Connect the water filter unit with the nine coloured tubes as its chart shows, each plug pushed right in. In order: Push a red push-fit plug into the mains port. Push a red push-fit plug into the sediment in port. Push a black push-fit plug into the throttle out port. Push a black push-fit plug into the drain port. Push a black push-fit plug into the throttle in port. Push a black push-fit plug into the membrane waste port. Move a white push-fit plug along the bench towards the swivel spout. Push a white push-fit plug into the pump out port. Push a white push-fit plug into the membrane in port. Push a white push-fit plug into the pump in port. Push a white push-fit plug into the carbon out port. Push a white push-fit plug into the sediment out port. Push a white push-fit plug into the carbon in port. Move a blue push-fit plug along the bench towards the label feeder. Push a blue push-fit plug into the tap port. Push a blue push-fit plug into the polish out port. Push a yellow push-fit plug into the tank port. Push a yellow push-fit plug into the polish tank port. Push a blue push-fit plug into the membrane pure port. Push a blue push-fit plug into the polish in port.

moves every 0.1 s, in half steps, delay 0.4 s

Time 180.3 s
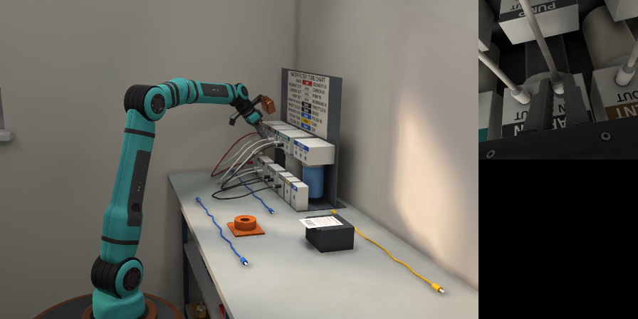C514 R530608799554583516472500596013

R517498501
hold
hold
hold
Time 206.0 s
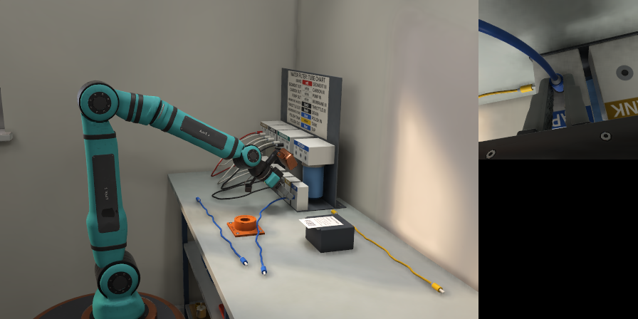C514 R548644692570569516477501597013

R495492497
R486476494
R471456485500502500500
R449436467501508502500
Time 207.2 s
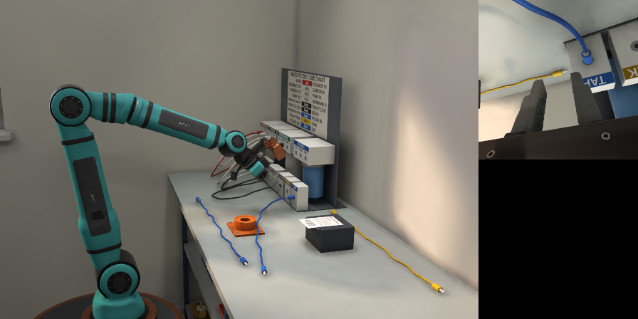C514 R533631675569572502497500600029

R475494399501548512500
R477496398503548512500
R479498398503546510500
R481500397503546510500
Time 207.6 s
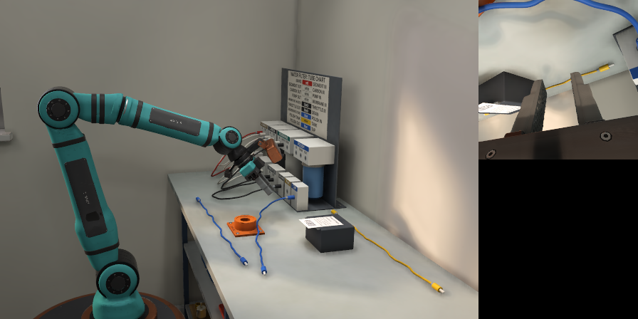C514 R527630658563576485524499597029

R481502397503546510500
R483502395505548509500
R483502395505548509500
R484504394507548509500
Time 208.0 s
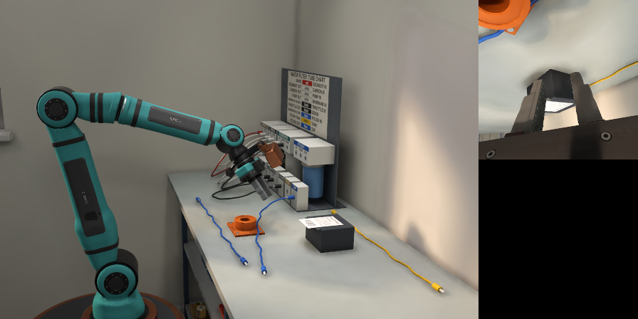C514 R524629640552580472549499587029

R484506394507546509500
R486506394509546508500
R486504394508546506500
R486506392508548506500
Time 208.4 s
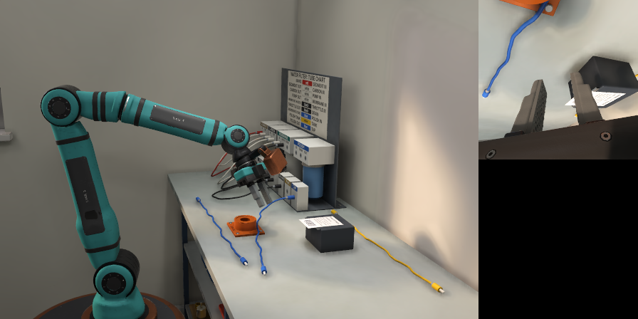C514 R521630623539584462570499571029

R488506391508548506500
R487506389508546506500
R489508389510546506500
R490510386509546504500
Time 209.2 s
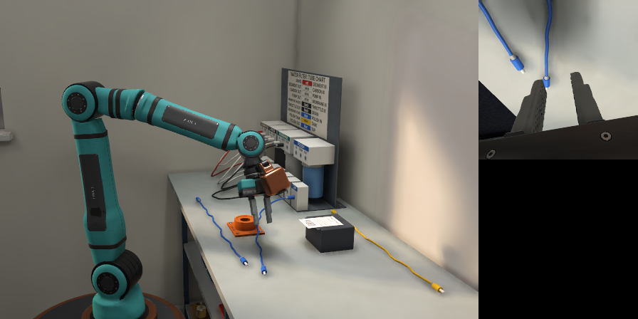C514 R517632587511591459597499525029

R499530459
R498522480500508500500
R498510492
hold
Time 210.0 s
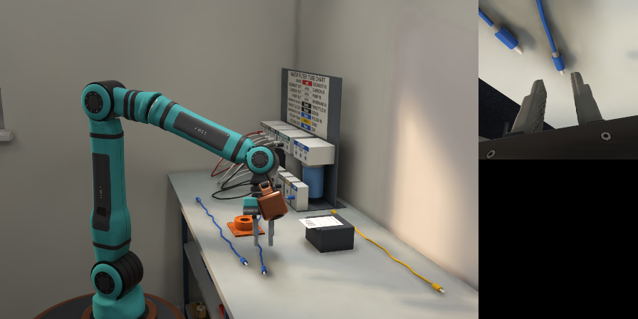C514 R517639568500593463600500500029

hold
R497498503
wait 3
R498506499492498500500
R497514497485496500500
R498522494475494499500
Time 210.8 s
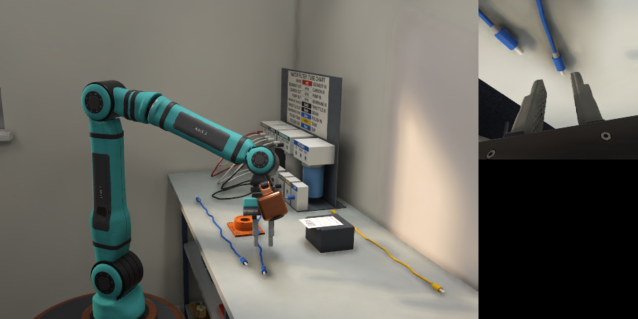C514 R517639568500593463600500500029

R500526492468494499500
R499536488465492500500
R499542482466492499500
R499546482475494499500
R499542482
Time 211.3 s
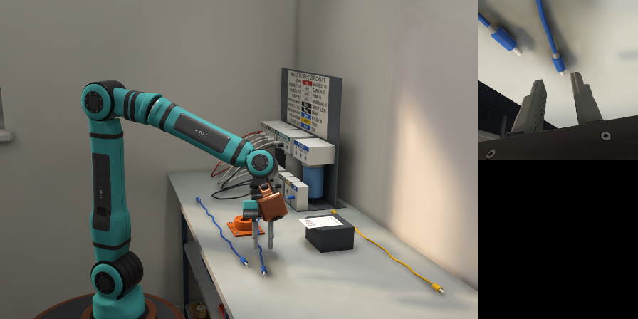C514 R517642567501589454600500502029

R498534486
R499524490
R498512494
hold
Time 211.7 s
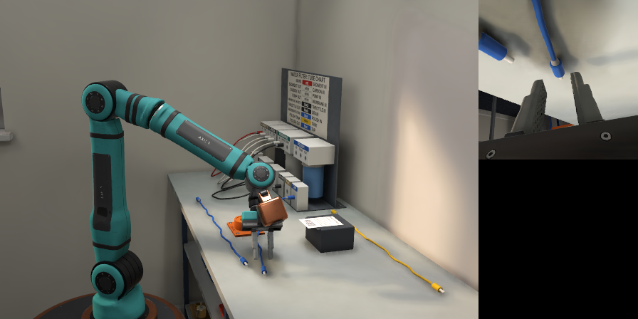C514 R517650564503579439600500506029

R498500501
hold
R498498501500500500471
hold
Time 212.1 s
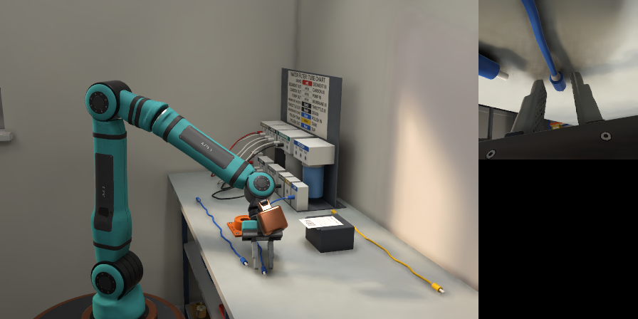C514 R517654562503579438600500506029

hold
hold
hold
hold
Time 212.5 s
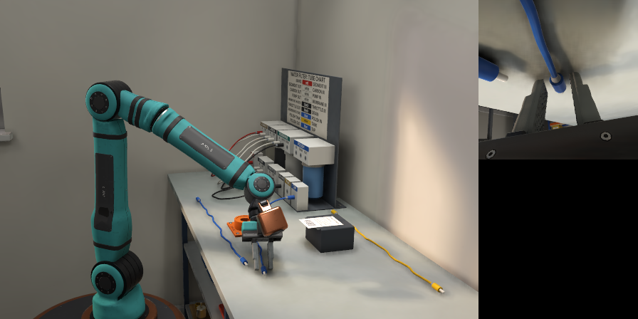C514 R517654562503579438600500506014

R497474505500498500500
R499450511500496500500
R499414527499490498500
R500392544499484498500
R499384563500476500500
R500384579500470500500
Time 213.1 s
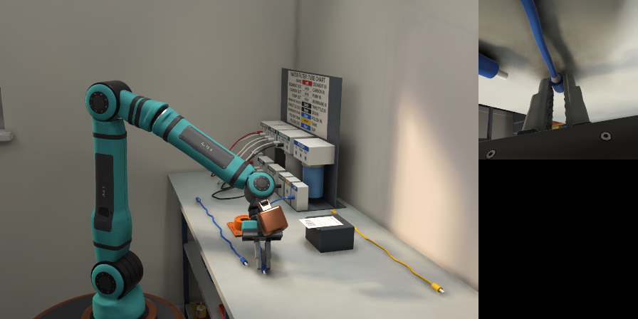C514 R517651563504579438600500507014

R501394591500466500500
R500402602500462500500
R500412610500458500500
R500420616500454500500
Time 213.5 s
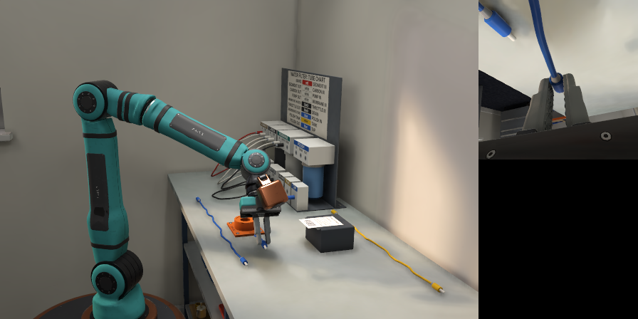C514 R517633572511578439598500519014

R501432620502452499500
R500442623502452499500
R500452623502452499500
R499460621502452499500
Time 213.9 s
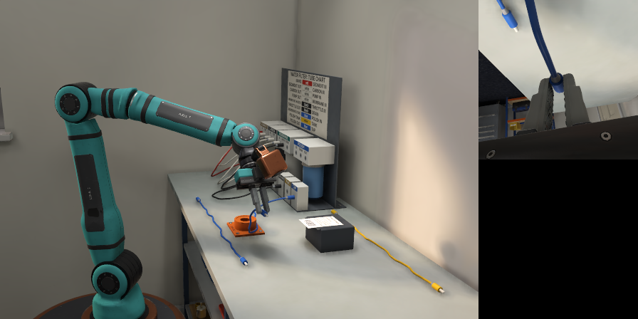C514 R517618590525578443591501541014

R499466619502452499500
R499472619502450499500
R496478618501450498500
R496482616502450499500
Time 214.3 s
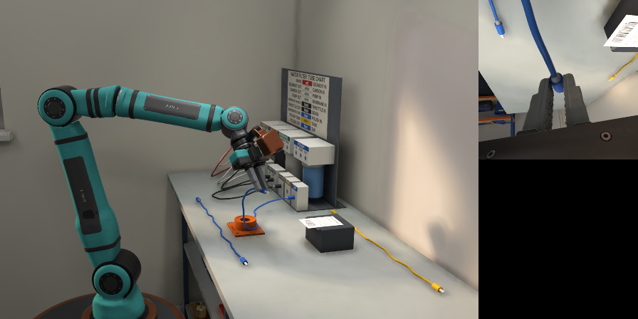C514 R517609610540578452576501565014

R494486612502452499500
R496488611502452499500
R496492609502452499500
R494494610502450499500
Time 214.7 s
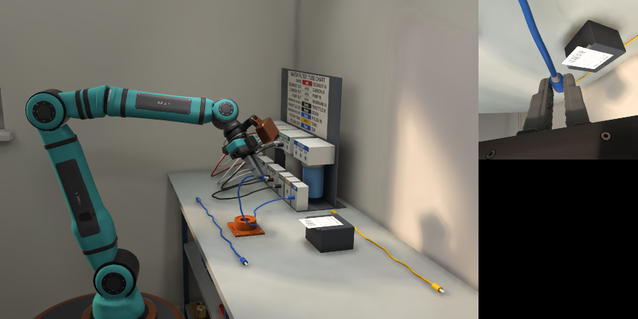C514 R517605630552578465555501584014

R496498609502450499500
R498500609502450499500
R503502612502452499500
R510504614502452501500
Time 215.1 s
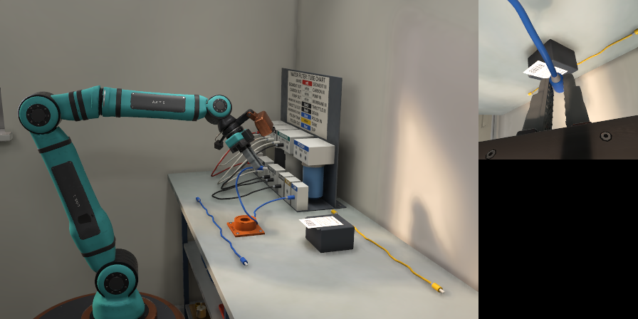C514 R516603649560578480530501595014

R523508618502452501500
R541510621502454501500
R567514612502462499500
R591514599502472499500
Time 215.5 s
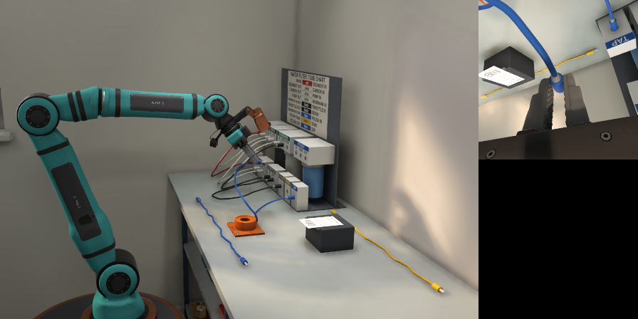C514 R516603667563578498502501600014

R612516578502482499500
R621514559502490499500
R616514542
R600510530
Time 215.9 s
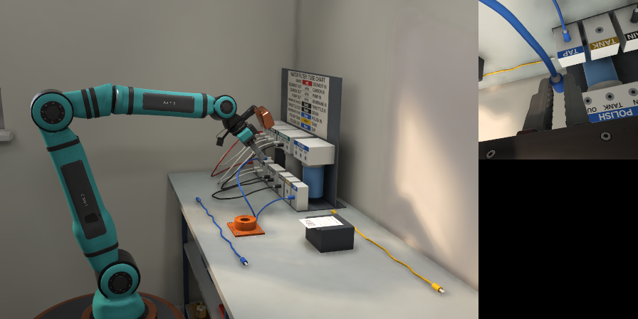C514 R525605686561578512479501598014

R573508521
R549504513
R527502507
hold
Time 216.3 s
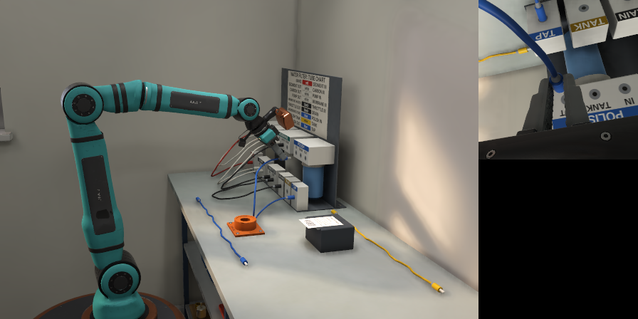C514 R545608695561578515475501597014

hold
hold
R498498499500498500500
hold
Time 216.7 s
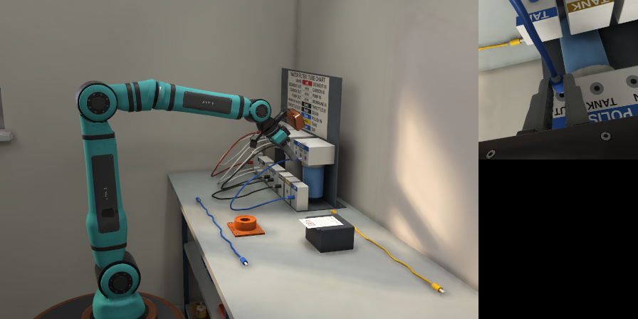C514 R552608697561578516475500597014

hold
hold
hold
hold
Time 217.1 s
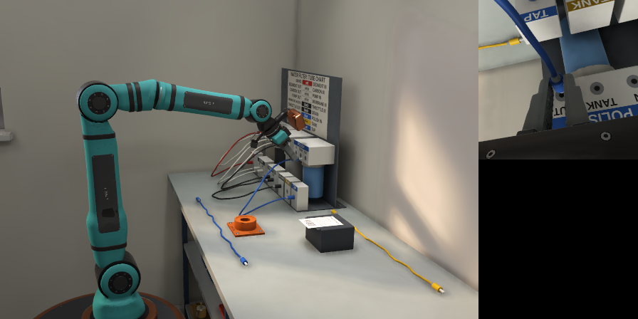C514 R552609697561578516474500597014

R506496498
R512494499499502502500
R516494499
R515496502
R513496502
R513498502
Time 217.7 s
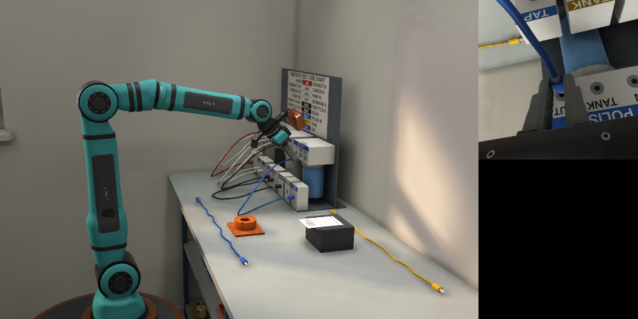C514 R553608697561578516474501597014

R516498504
R518498503
R520498505
R520498505501500498500
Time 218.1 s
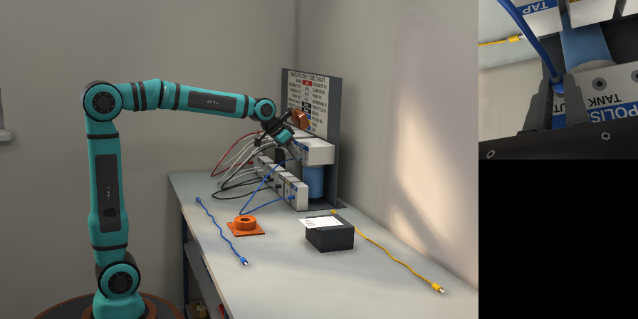C514 R555608698560579515474501597014

R518498503
R520498505
hold
hold
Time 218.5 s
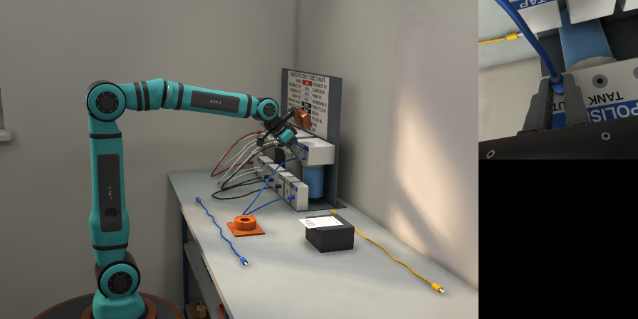C514 R557608698559579515475501597014

hold
hold
R504498501
R500498500501500496516
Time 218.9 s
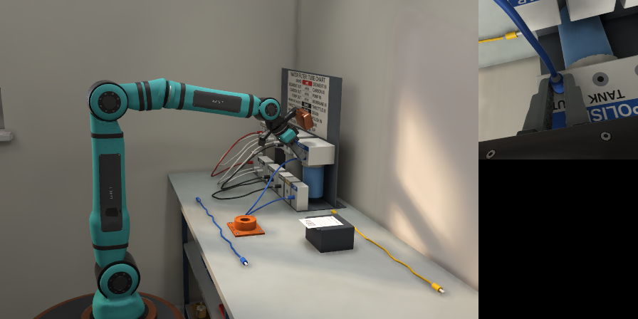C514 R558608698559579515475501597014

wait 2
R495496497
R493492496
R484476494
R472454489500496500500
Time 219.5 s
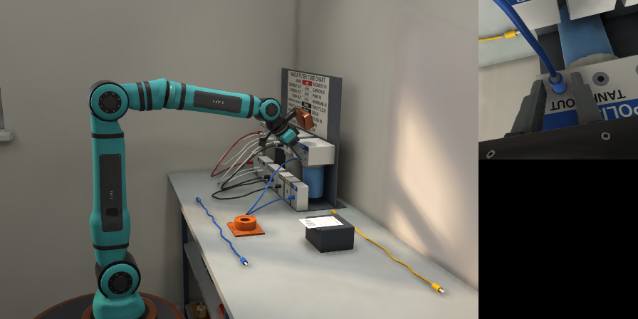C514 R559608699560579515475501597030

R447434476499488502500
R433428461499480504500
R445442453498470509500
R474460453497462511500
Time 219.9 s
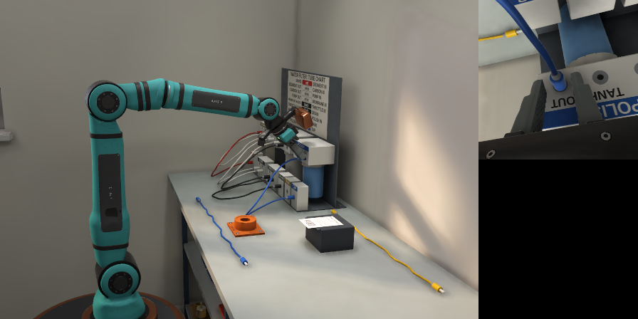C514 R557605698560578515474501597030

R509478460495456512500
R534488465493454512500
R545496468493454512500
R552502471493454512500
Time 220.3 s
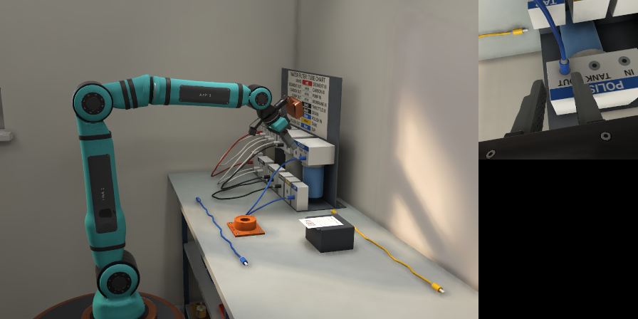C514 R548595691554581523460501592030

R554506472493454510500
R554510472490454509500
R554516472490456509500
R552520471490456509500
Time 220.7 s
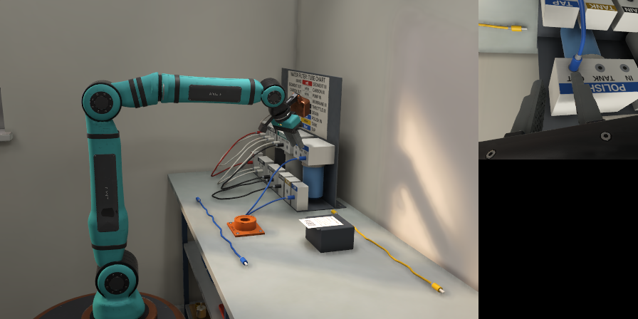C514 R555594685541585532437501577030

R551522469490456507500
R549524469490454507500
R549524467487454506500
R548526470487454506500
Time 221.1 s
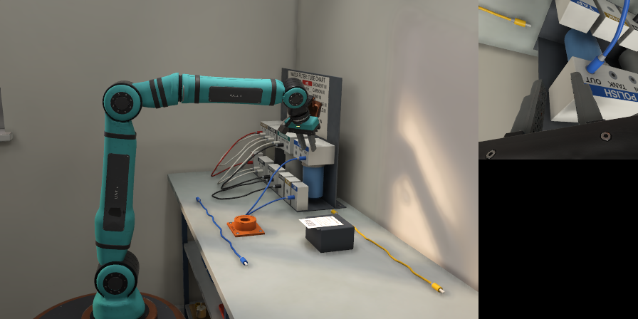C514 R565597681527589536419501558030

R547526468487456506500
R545524467487456504500
R545524467487456504500
R545526467486454502500
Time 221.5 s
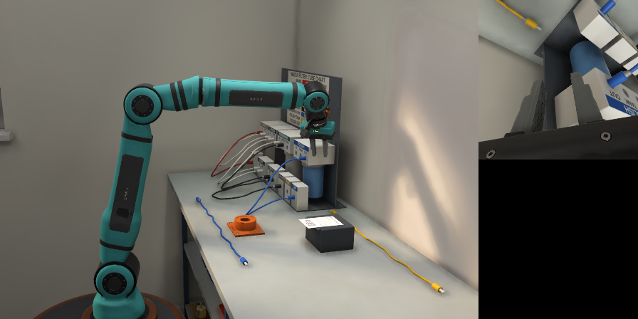C514 R573602676514592536406501534030

R545534467486454502500
R545542467487456499500
R537556469487460499500
R530564475489468499500
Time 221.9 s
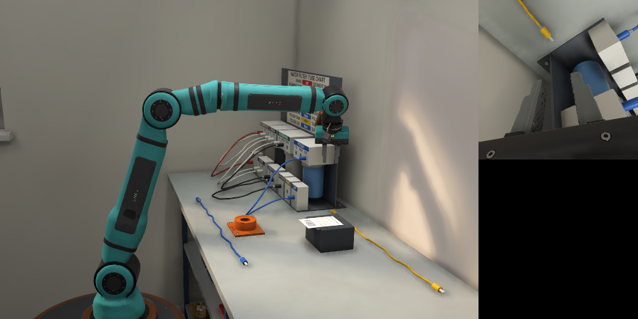C514 R581606670503595530400500508030

R518562482494478500500
R510550491
R503528495
R500512500
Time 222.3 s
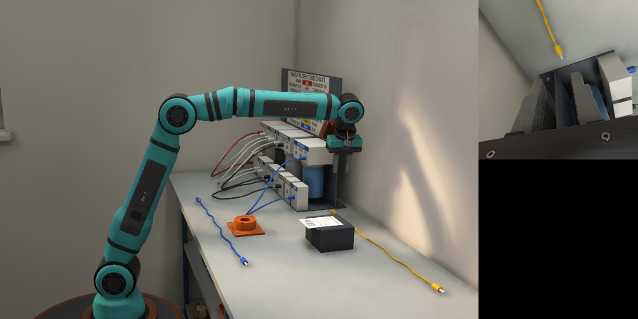C514 R589615665496597524401500484030

hold
hold
hold
R497508503507498502500
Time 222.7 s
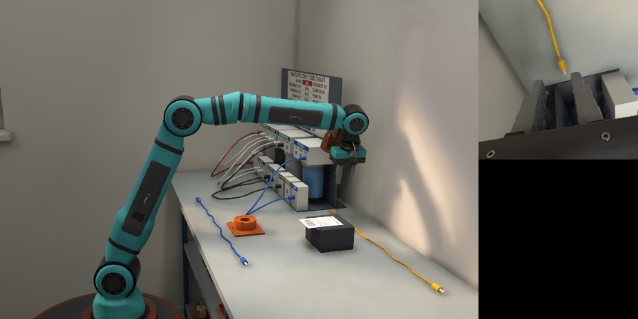C514 R590622663495597522402500479030

R496520507518498503500
R496532514529496506500
R495536518538496508500
R493542525544494510500
R492550529546494510500
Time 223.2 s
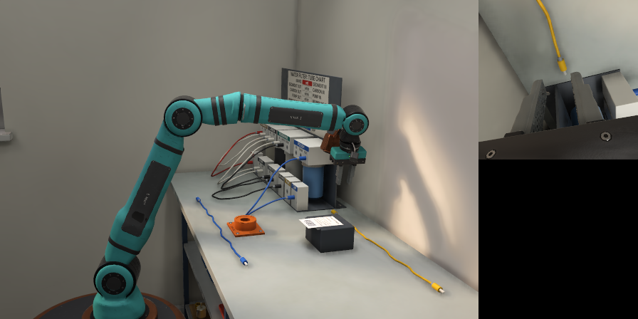C514 R590623664495597524402500479030

R491560534547494512500
R492566538544496510500
R491576540538496510500
R490582544531498508500
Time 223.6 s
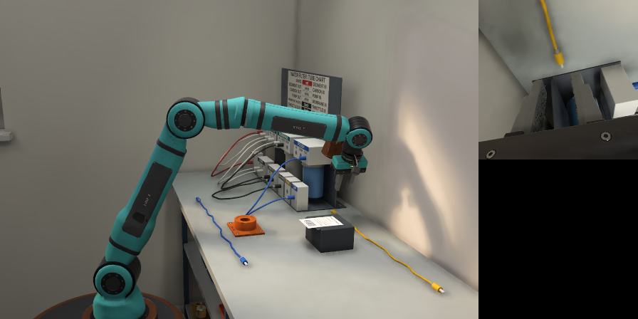C514 R589630667489589544403500476030

R489576541520498505500
R491562534
R491542521
R494528514
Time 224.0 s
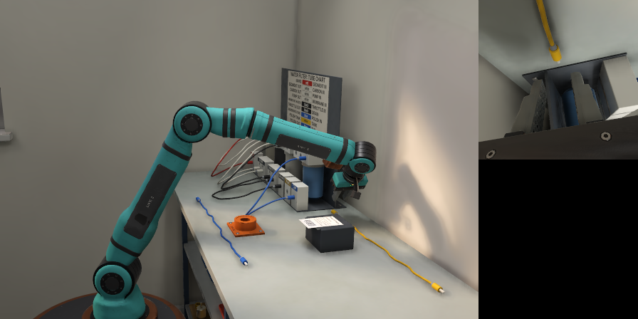C514 R588642673482575564404500473030

R496516507
R497508505
hold
hold
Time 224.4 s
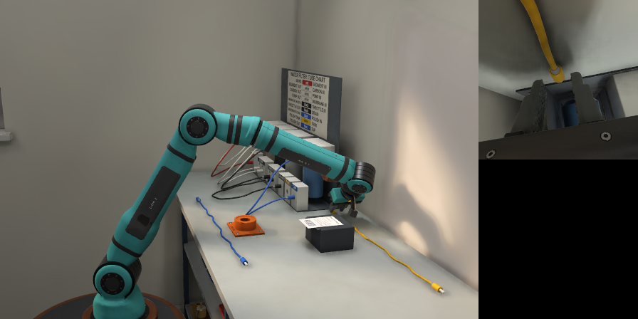C514 R587652678481570569404500473030

R498498501500500500470
hold
R498496501
hold
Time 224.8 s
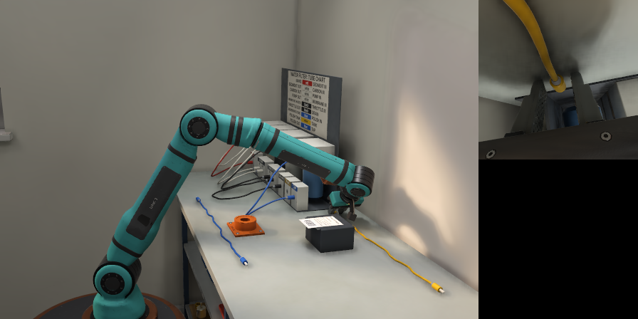C514 R587654679481570569404500473030

hold
hold
R494474502
R488448501500502500500
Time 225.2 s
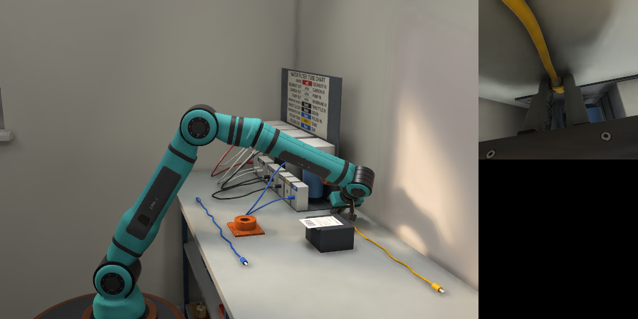C514 R587654679480570569404500473013

R473414501500508500500
R457392502500514500500
R440380502500520500500
R428380502500524500500
R418386503500528500500
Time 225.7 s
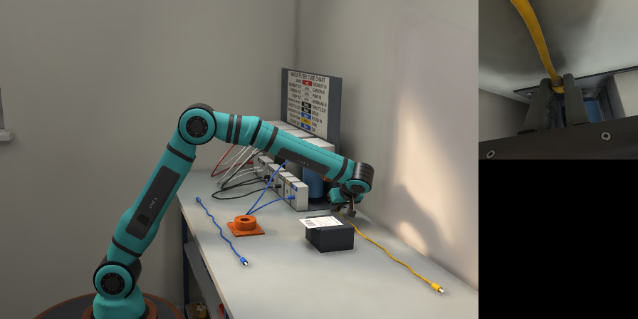C514 R585648679481570569403500474013

R409392503500530500500
R401400503499532498500
R397406504499532498500
R391412506499534498500
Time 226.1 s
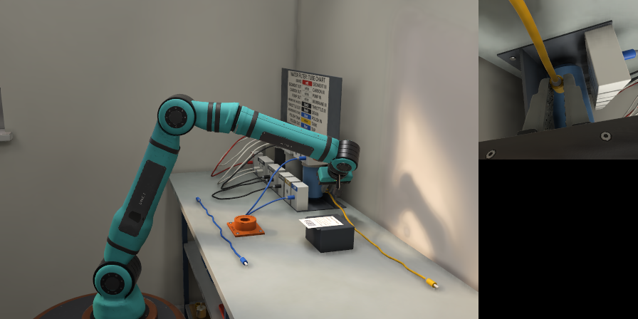C514 R575628679490570571401500487013

R388420507500536500500
R382426509500538500500
R380434511500540500500
R377440512500542500500
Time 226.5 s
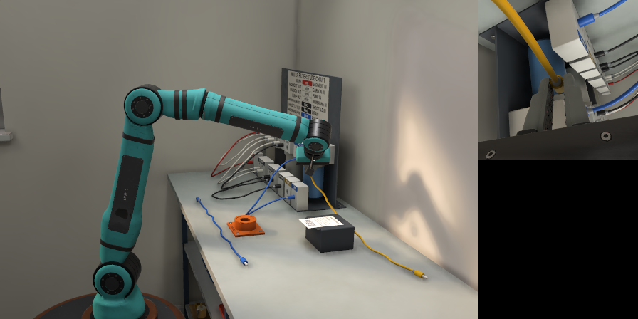C514 R558612679505570571400500506013

R375446515500544500500
R374452517499544498500
R373458520499546498500
R376466523499548498500
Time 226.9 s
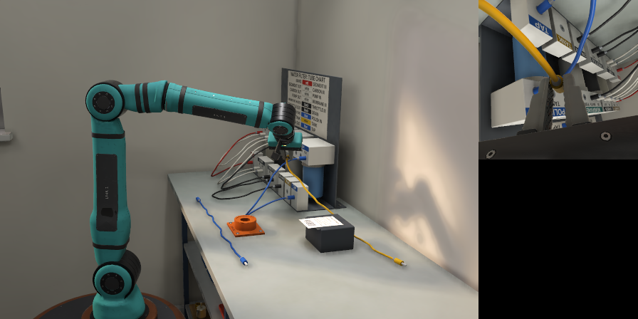C514 R538601681521570568404500529013

R379470526500548500500
R385476528500548500500
R394482530500548500500
R405490531500546500500
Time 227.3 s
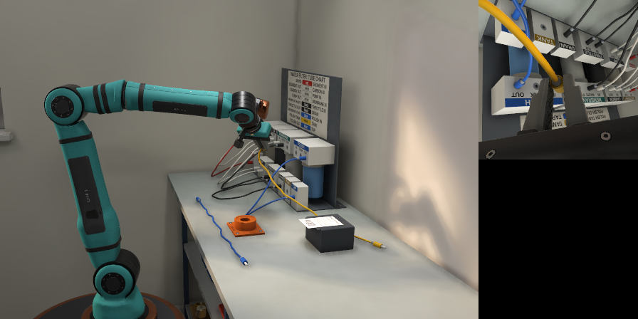C514 R517594684539570560415501553013

R416494532500542500500
R428500533500540500500
R441506533502538499500
R450514535502538499500
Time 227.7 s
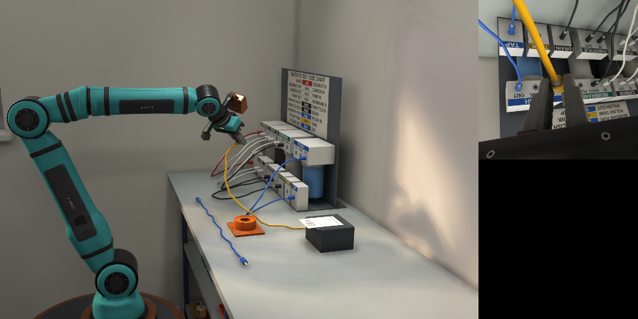C514 R499591689554571546434501575013

R466534541502542499500
R486552548500544500500
R522576548500538500500
R552590543499530498500
